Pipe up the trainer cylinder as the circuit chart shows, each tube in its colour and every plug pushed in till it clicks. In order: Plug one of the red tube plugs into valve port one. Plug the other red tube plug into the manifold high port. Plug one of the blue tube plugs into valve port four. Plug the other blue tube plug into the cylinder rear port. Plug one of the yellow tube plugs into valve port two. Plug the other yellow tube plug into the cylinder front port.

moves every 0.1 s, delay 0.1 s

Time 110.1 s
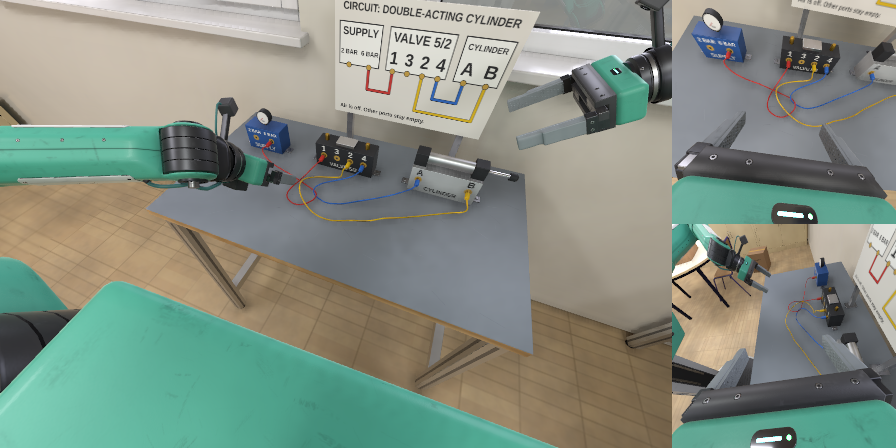C552 R571556346420556522529504595110e637585267 L462597365530571564590500457109e356547308

done
